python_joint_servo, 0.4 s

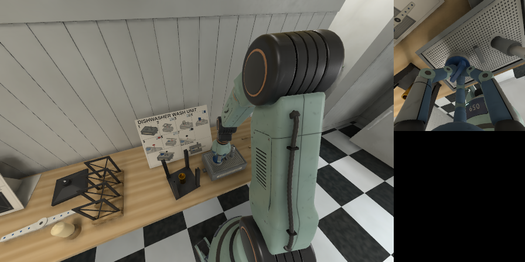R joints 22 18 129 7 26 133, 333 -140 101, 2 0 -100, -95 -32 -2, 4, tips 0 -13 145, 5 6 145, -5 6 143. Torso joints 290. Base. Camera 42 169 724, 61 -35 -71, -50 -86 0
arm.servo_j([0.389, 0.310, 2.252, 0.120, 0.457, 2.322])
arm.gripper.move(0.004)
arm.move_thumb(0.000, -0.013, 0.145)
arm.move_index(0.005, 0.006, 0.145)
arm.move_middle(-0.005, 0.006, 0.143)
torso.move(0.290)
base.move(0.000, 0.000, 0.000)

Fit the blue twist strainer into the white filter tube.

arm.servo_j([0.390, 0.309, 2.253, 0.123, 0.456, 2.317])
arm.gripper.move(0.013)
arm.move_thumb(0.000, -0.019, 0.146)
arm.move_index(0.010, 0.009, 0.146)
arm.move_middle(-0.010, 0.009, 0.144)
